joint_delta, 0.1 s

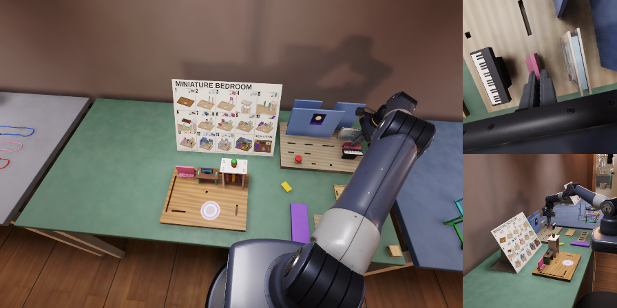R joints 33 83 25 13 81 55, 625 -302 58, 0 26 -97, 100 0 0, 5. Torso joints 573. Base. Head 5 55. Camera 13 159 787, 57 5 -82, 10 -100 0

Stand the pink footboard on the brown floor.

R499491504500505502495 B500500500
